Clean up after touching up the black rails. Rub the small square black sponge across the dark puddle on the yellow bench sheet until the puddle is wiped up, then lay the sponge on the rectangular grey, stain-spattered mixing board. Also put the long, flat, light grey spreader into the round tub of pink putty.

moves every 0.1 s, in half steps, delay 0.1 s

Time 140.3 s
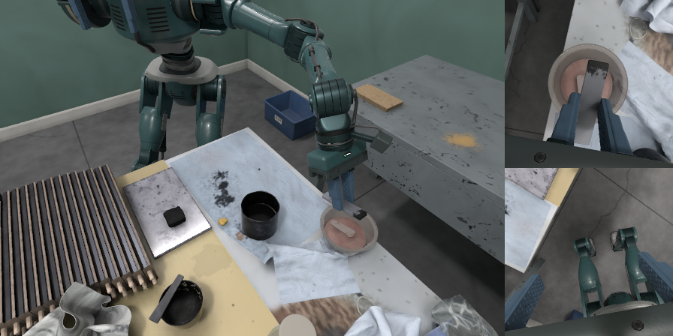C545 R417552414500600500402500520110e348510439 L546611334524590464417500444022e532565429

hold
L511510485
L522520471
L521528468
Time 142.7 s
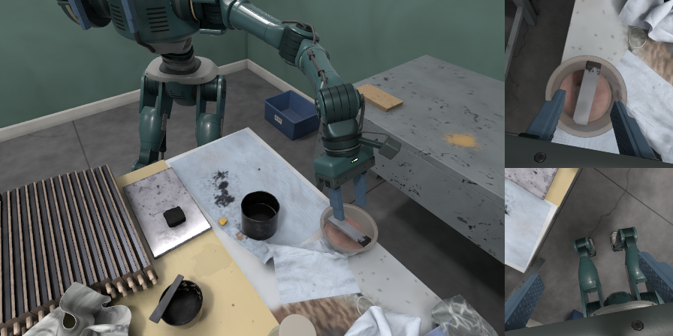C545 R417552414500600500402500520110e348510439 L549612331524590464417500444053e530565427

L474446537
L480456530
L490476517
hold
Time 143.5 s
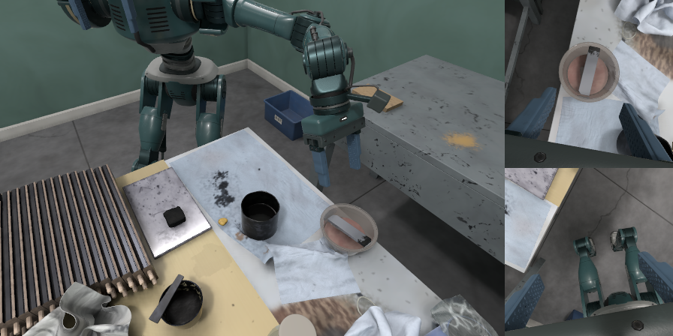C545 R417552414500600500402500520110e348510439 L543596340525590463417500444075e536561434

hold
hold
hold
hold
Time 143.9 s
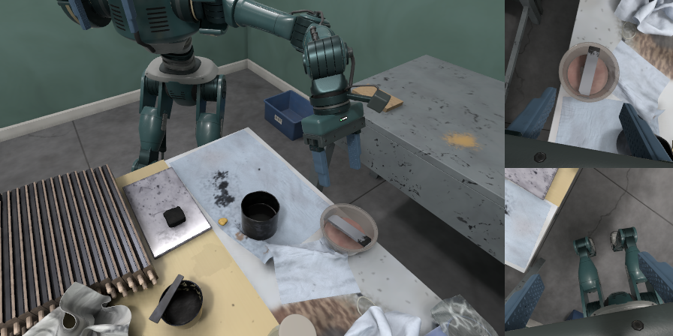C545 R417552414500600500402500520110e348510439 L543596340524590463417500444075e536561434

hold
hold
hold
hold
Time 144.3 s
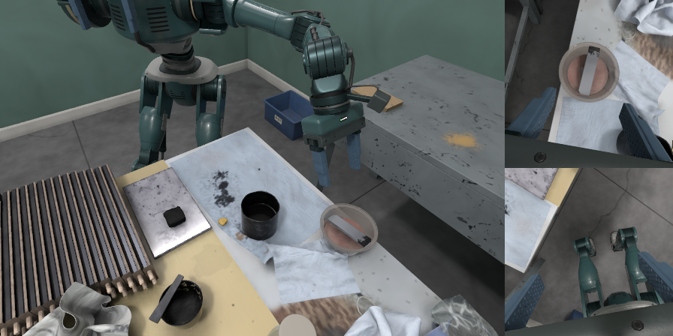C545 R417552414500600500402500520110e348510439 L543596340524590463417500444075e536561434

hold
hold
hold
hold
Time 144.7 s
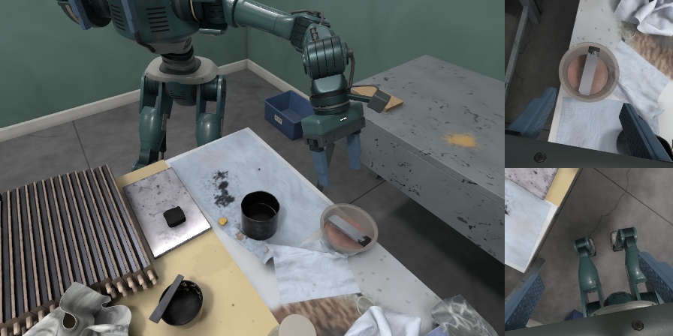C545 R417552414500600500402500520110e348510439 L543596340524590463417500444075e536561434

done
